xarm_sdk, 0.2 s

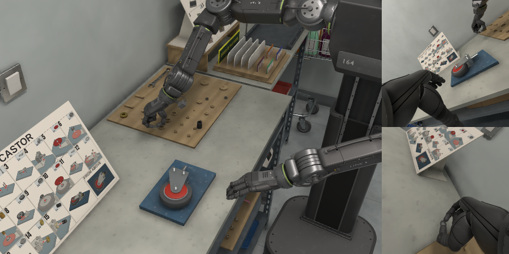R 418 -601 68, 0 -1 -100, 67 -74 0, 4, tips 14 26 91, 15 49 92, 5 37 53, -9 36 47, -18 35 43. L 588 -168 116, 12 -26 -96, -41 87 -29, 81, tips 13 10 103, 18 -89 104, 3 -90 105, -11 -90 102, -24 -88 86. Base. Camera 1316 101 938, -68 -41 -61, -52 85 0
right.set_servo_cartesian([418.0, -600.7, 68.3, 179.9, 0.4, 42.3])
right.set_gripper_position(44)
right.move_thumb(14.2, 26.4, 90.8)
right.move_index(15.1, 49.1, 92.0)
right.move_middle(5.2, 37.3, 52.7)
right.move_ring(-8.6, 36.1, 47.2)
right.move_little(-18.5, 34.5, 42.7)
left.set_servo_cartesian([588.4, -167.7, 116.5, -163.0, -0.1, -154.9])
left.set_gripper_position(850)
left.move_thumb(12.6, 10.4, 103.3)
left.move_index(17.7, -89.1, 104.2)
left.move_middle(3.3, -89.6, 105.2)
left.move_ring(-10.5, -90.1, 102.1)
left.move_little(-23.7, -87.9, 85.7)
base.move(0.0, 0.0, 0.0)

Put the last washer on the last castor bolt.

right.set_servo_cartesian([460.5, -550.4, 72.7, 179.9, -0.3, 49.3])
right.set_gripper_position(0)
right.move_thumb(15.2, 30.4, 88.3)
right.move_index(16.1, 45.2, 89.5)
right.move_middle(5.2, 37.4, 53.1)
right.move_ring(-8.7, 36.1, 47.6)
right.move_little(-18.0, 34.7, 43.3)
left.set_servo_cartesian([588.3, -167.9, 116.5, -163.0, -0.1, -154.9])
base.move(0.1, 0.0, 0.0)
